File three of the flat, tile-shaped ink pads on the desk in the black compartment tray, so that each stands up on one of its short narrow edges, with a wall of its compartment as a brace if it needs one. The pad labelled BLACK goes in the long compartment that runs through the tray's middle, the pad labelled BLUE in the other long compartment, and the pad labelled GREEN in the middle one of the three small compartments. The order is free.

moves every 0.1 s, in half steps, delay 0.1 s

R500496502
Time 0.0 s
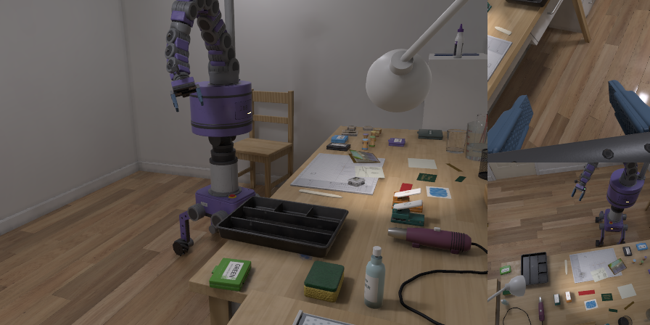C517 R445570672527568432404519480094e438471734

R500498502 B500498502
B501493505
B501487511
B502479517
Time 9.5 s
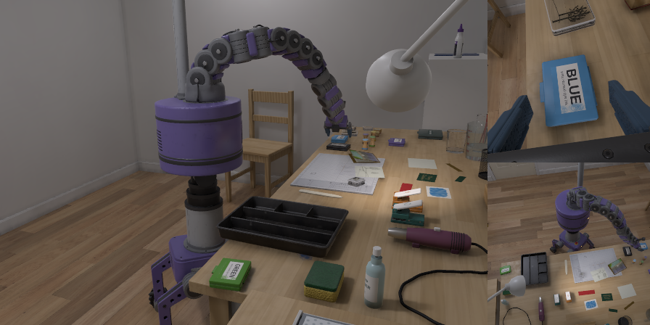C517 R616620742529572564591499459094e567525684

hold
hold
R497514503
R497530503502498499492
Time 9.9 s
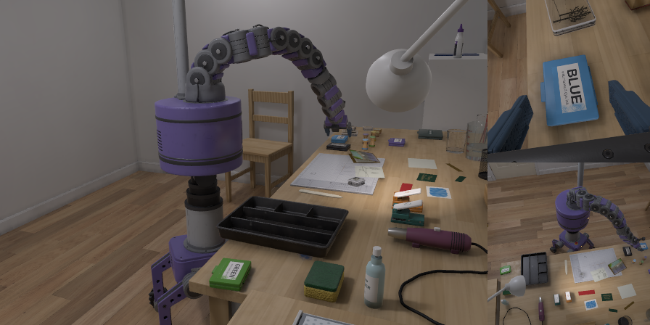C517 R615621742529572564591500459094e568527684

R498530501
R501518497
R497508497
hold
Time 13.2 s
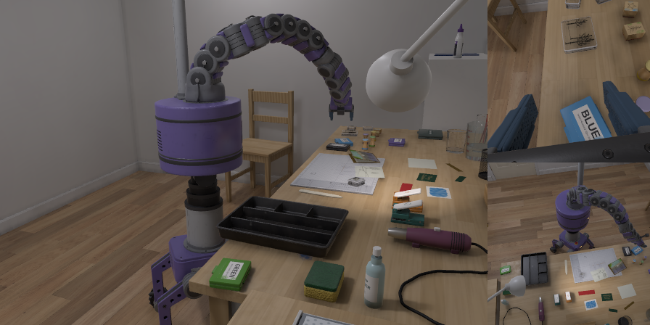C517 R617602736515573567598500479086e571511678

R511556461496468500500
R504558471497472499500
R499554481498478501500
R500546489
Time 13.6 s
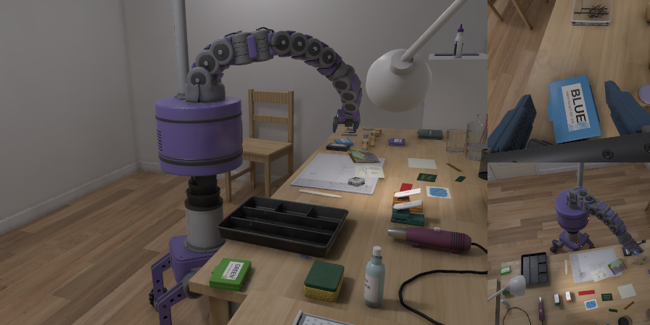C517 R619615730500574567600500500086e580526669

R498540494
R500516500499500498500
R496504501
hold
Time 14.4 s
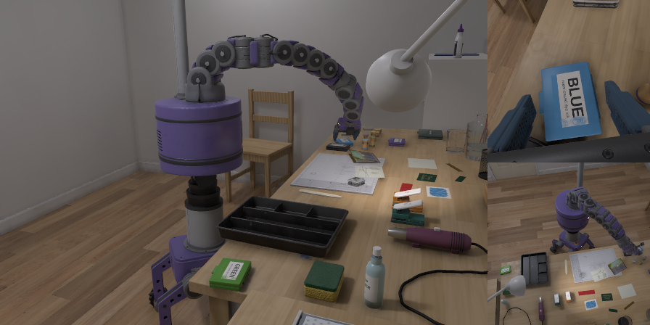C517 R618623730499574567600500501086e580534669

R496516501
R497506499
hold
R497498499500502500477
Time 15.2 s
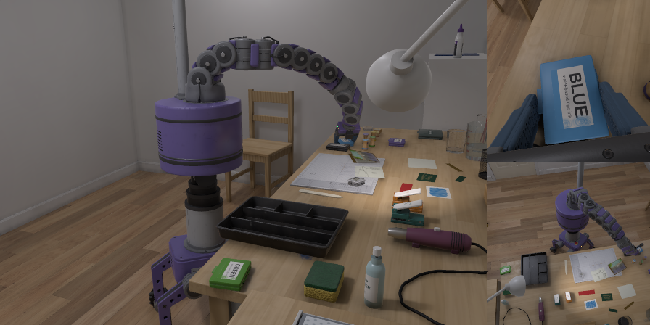C517 R618626730500574567600500500073e580536669

R497478499
R497458499
R498430501
R499406503
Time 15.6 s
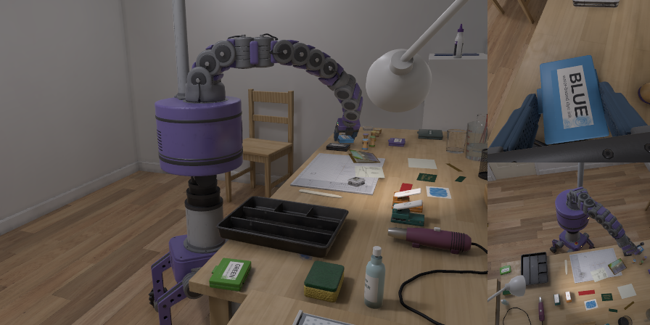C517 R618618730500574567600500500073e579528669

R496394501
R496396500
R498414501
R499438503
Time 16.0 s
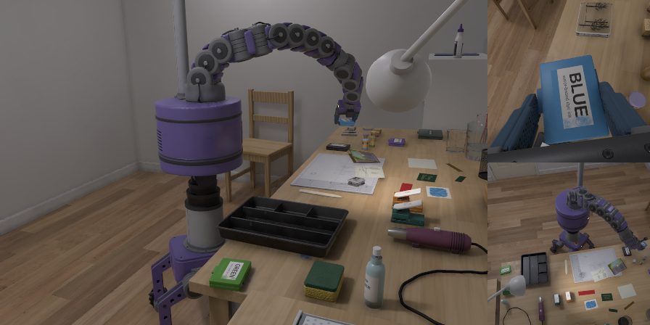C517 R618597730500575567600500500073e577510671

R501466502
hold
hold
hold
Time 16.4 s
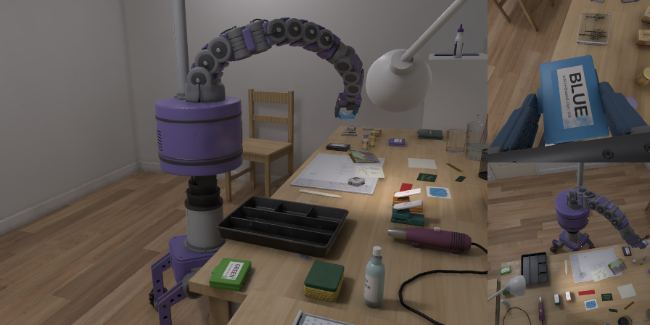C517 R618594730500574567600500500073e576507671

R497492475502516506500
R496490450503534514500
R494486423505552519500
R498482406507566523500
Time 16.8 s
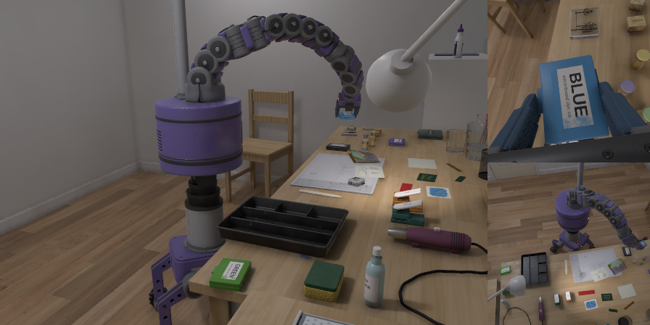C517 R618592720510573568597509477073e573501667

R498482394510574526500
R495482388513578527500
R494484384515578527500e472464427
R491482383516578526500e468470416
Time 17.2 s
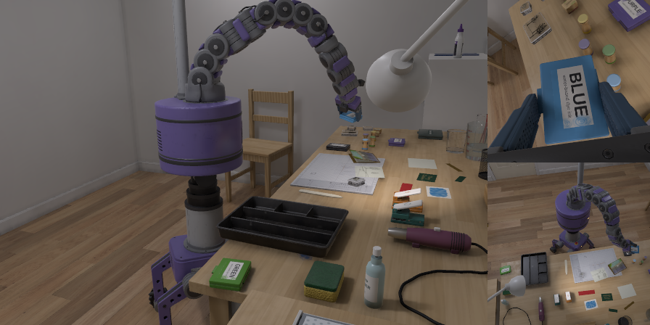C517 R617589697534570563566530431073e567492653

R489486378521582526500
R487486378522580524500
R484490382525580520500e450494414
R482490381527580520500e446498416
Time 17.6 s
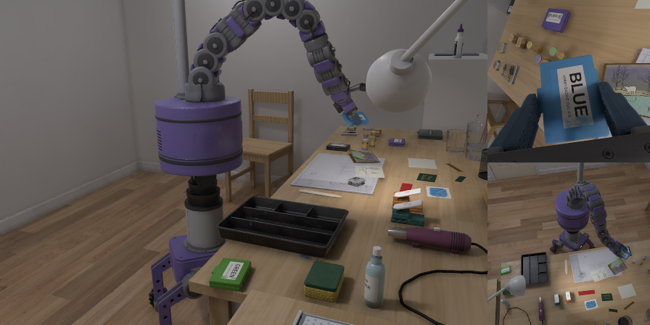C517 R615586671556568547509551415073e556488632

R477492380528578517500e444500421
R475492381529578514500
R469496381530580512500
R466498380531580507500
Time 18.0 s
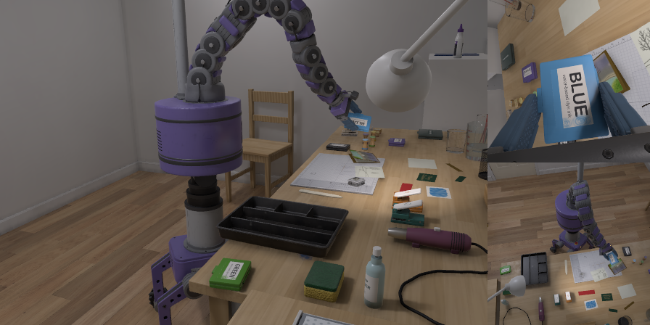C517 R610585645570567524457567440073e544488618

R465498381532578505500
R462496380533578502500e453506452
R456496382533580498500
R455496382533580496500
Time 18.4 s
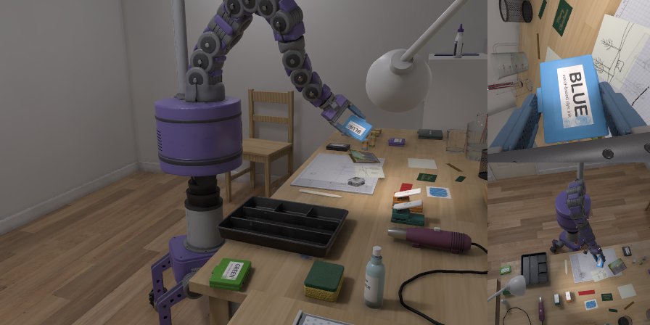C517 R601585619575566497434575492073e534489607

R452496381532580494500
R446494384532580490500
R441496386531580486500
R439498386528580485500
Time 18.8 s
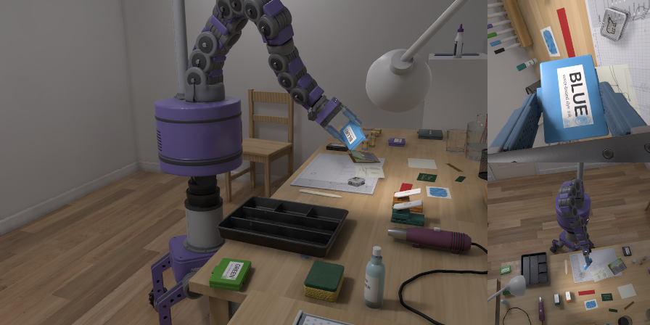C517 R590585594570565469452574547073e523492597

R434500390528578483500e426542447
R432500391526580479500
R427502393525580475500
R428504397522578474500
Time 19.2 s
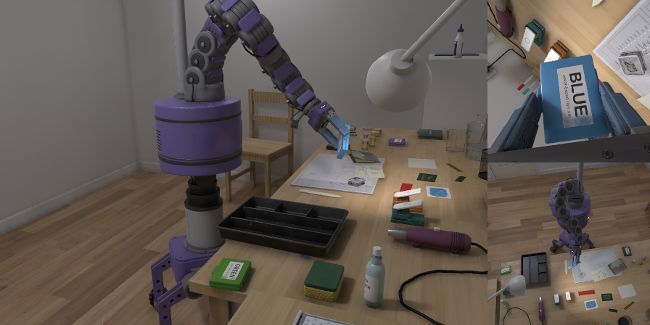C517 R576586570553565446501564577073e507500588

R426506398521578472500
R422506399516578470500
R422510404514578469500
R420510404511580468500
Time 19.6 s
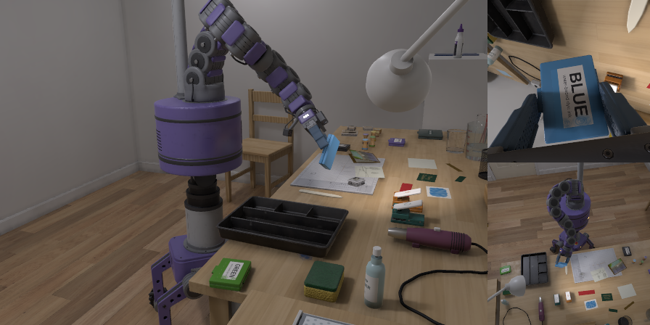C517 R560589549530565430557546568073e501505585

R420512409509580467500
R418512410506580466500e566470483
R417516412502578465500e579470482
R414518407499582464500e561494481
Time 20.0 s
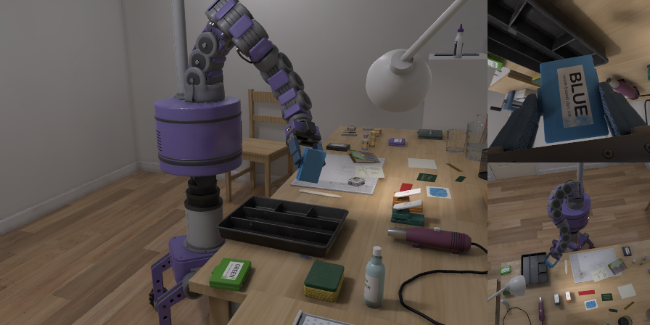C517 R542594529502565424594524524073e511501581

R427518423496572467500
R443518441494560472500e532526490
R458520458494546479500e543524490
R479518474494532485500e540524497
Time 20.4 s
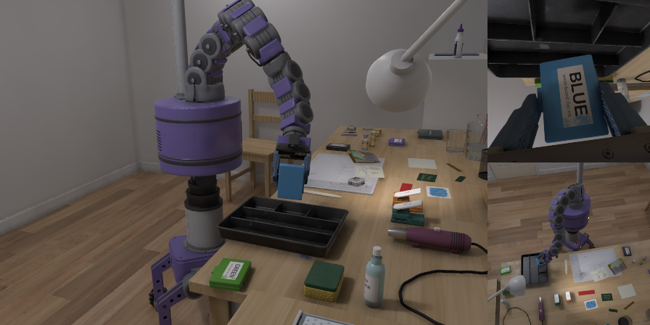C517 R529600515480565427597505477073e518506578

R491510488496516491500e523520500
Re510508498
hold
R500494500500500500500
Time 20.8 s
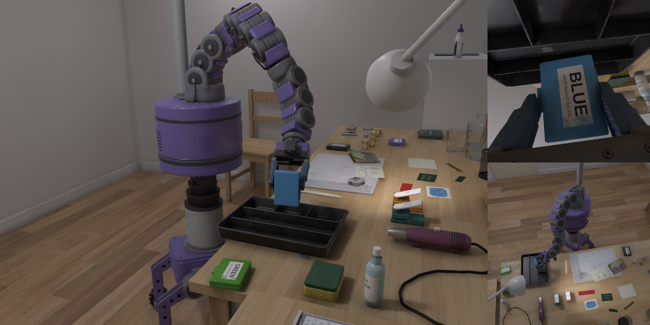C517 R528602514477565428595501470073e520508578

hold
hold
R489498478
R479498457
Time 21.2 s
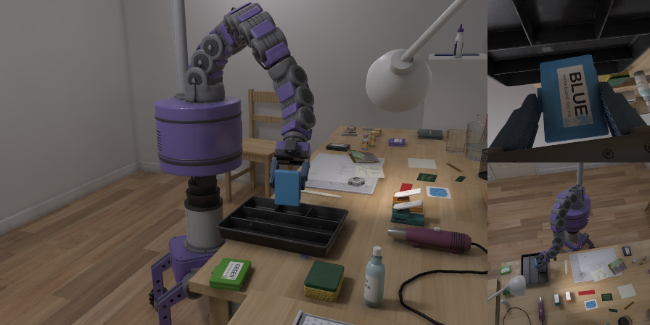C517 R527602512477565428595501470073e520508577

R469496443502500499500
R468494439
R469494437501498497500
R468500439
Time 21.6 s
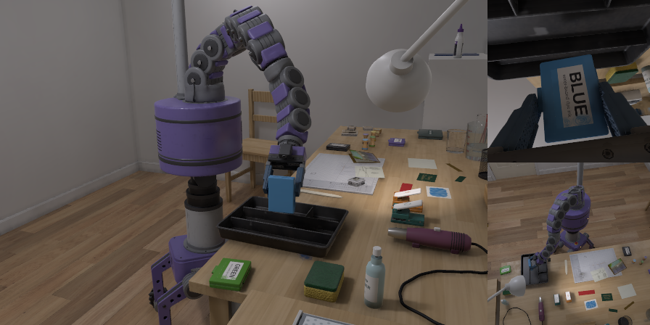C517 R521601498477567429595501470073e517509571

R471514447
R476526456500500500500
R487540477
R493542492
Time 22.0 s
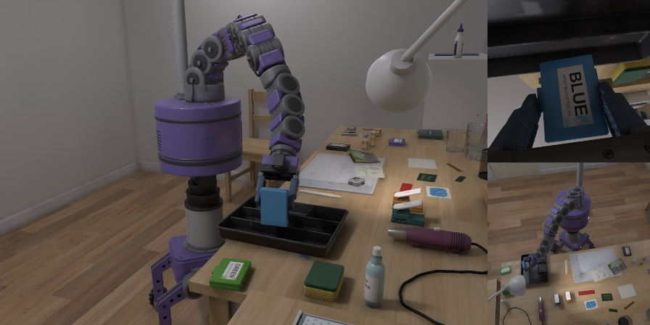C517 R517608489477567430595501470073e518517567

R497536503
R498526505
R499510503
hold
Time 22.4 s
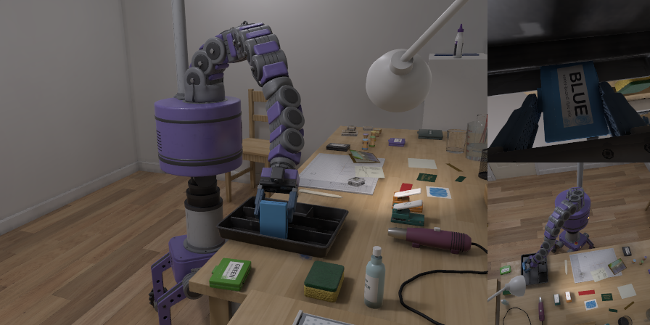C517 R517614488477567429595501470073e520523567

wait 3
R496500501
R496504501
R497504503
R497504503
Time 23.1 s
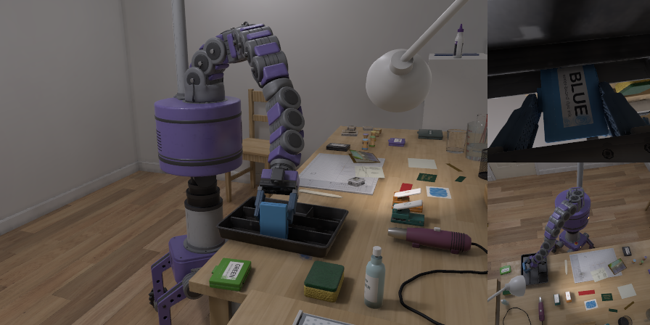C517 R517615489477567429595501470073e520524567

R496506501
R498496501
R496496501
hold
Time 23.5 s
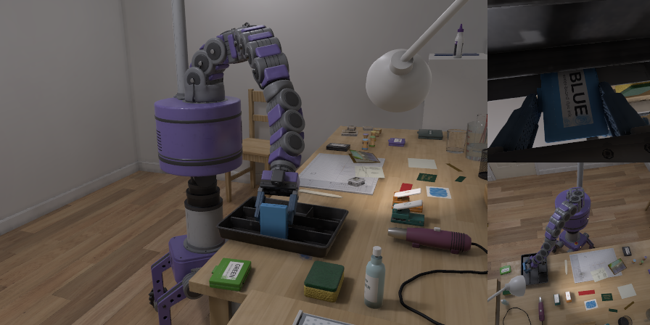C517 R517615489477567429595501470073e521524567

hold
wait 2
R498496501500500500521
hold
R496498501499500498500
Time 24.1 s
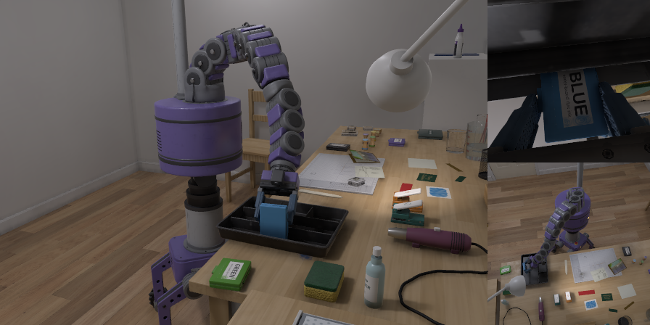C517 R517616488477567429595501470079e521524567

hold
hold
R499488509
R502476523
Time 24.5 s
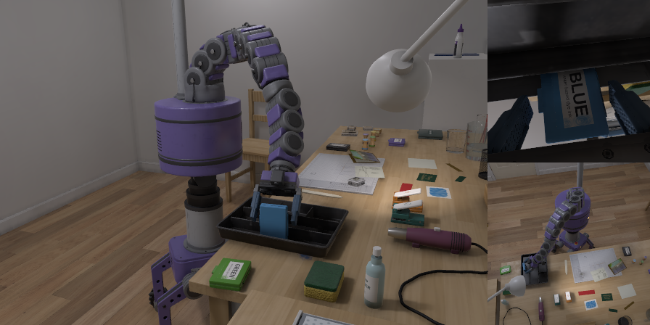C517 R517616489478567429595500470094e520523568

R509458539
R516442554
R514430553
R510426543
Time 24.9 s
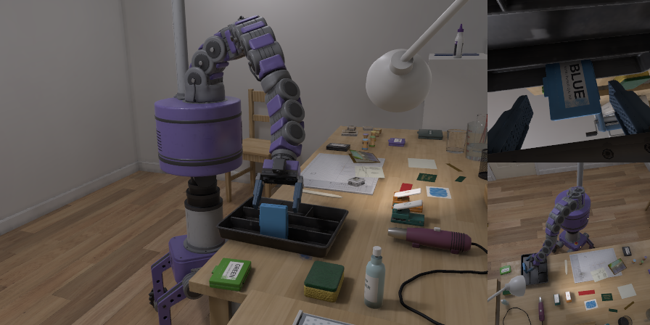C517 R520606498478567429596500471094e515511572

R505428528
R502442521
R500460511
R500482504
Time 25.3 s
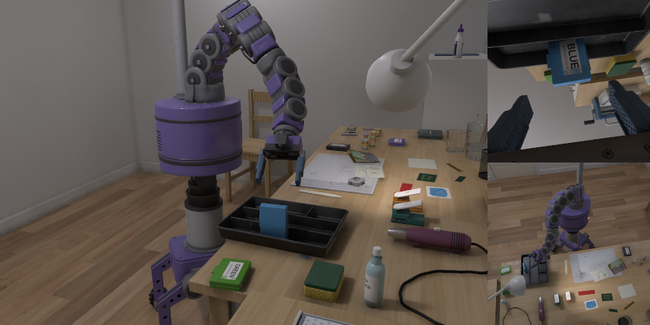C517 R521592504478567429596500470094e510501573

R498494501
hold
hold
R510496513500502496500
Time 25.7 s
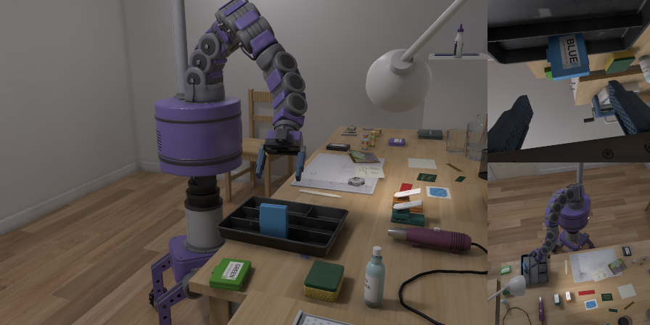C517 R521591504478567429596500470094e510500573

R527496532500504489500e518490508
R550496556499508481500e527486520
R566498575501510474500e529490530
R578496586501512470500e533492536
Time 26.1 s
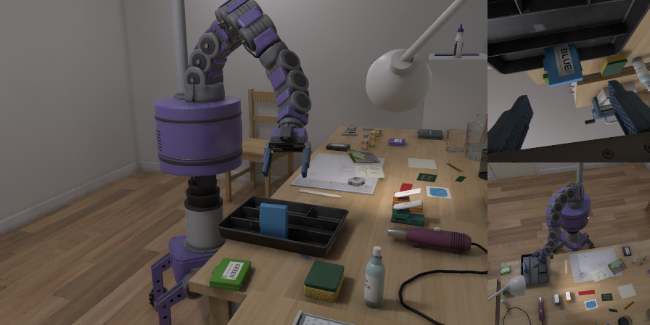C517 R530591512482569430594490466094e514497578

R582496590501512470500e547484538
R585496592503512469500e548486541
R584494590503514469500e540494547
R585494592505514468500
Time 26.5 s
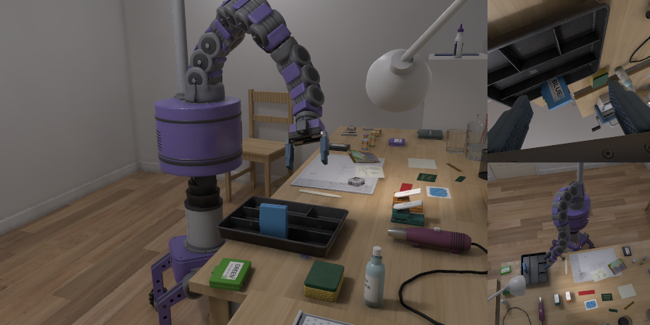C517 R548591532492573432585469457094e523495588

R583498592505514468500
R584496590505514468500
R585496592506514470500
R585496592506514470500e568484559
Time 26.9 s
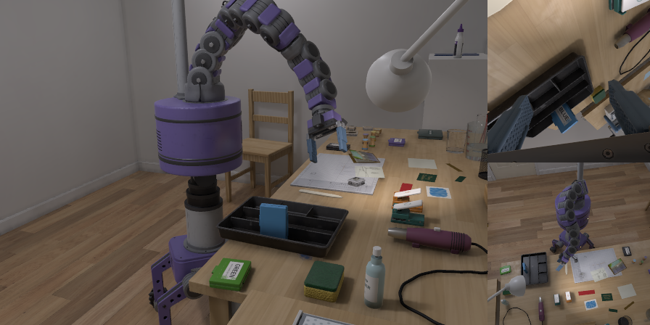C517 R567590552502576435570453447094e531495599

R585496592507514469500e578478564
R583498592510514470500e564488565
R591494598512512470500e553496572
R578498603510514470500
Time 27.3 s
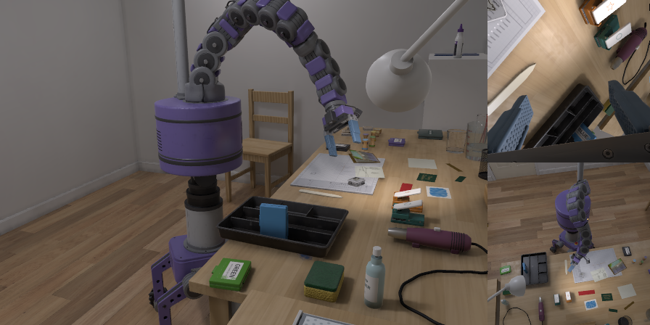C517 R586590573512578439552442437094e545492614

R560498605510516470500
R548498612513514472500
R537496619513514472500
R522496622513514472500
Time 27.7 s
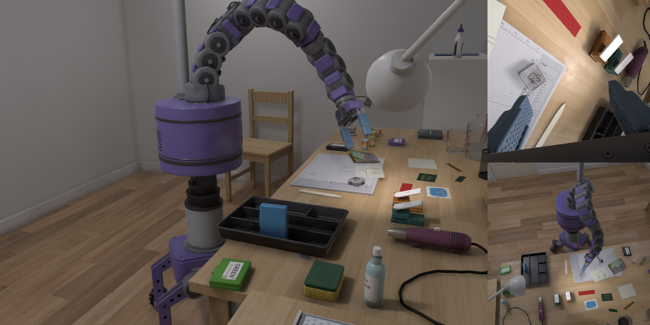C517 R599590596522579443530439427094e549493628

R508496626513514473500
R500494622515516473500
R496494622515516473500
R491498626516516475500
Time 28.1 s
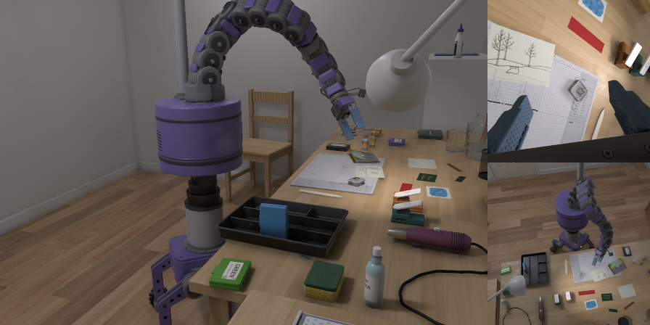C517 R601590624532579448508443418094e547494639

R489496622517516476500
R494494622518516476500
R492496623518516476500
R491496626518514476500
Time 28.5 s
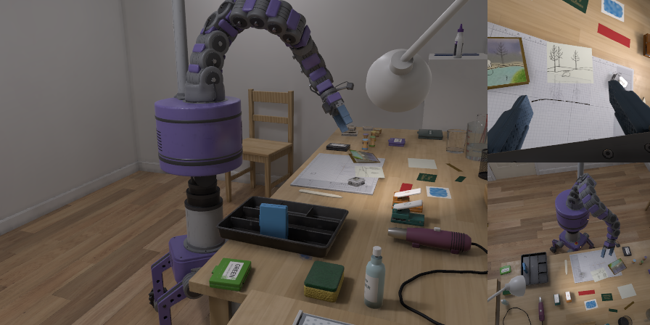C517 R600589651541579454488454412094e547495653

R491496626518514476500
R493496625521516477500
R493496625522516479500
R490494624522514479500
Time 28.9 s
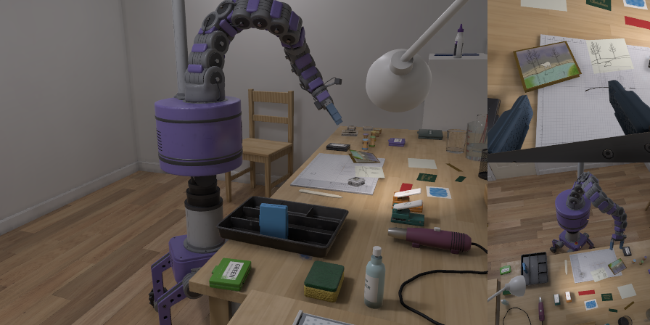C517 R598589678550577460471471409094e546495673

R490494624523514476500
R492494612522512479500
R493494599519510484500
R494494578515508488500
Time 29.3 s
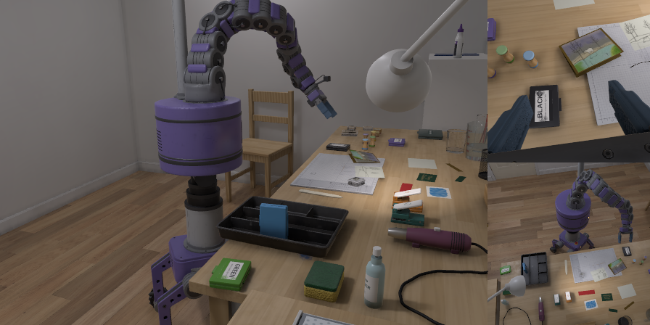C517 R596588704558574466458491409094e542496693

R495496553511506489500
R498496529506504493500
Re512466553
R499498498502500499500
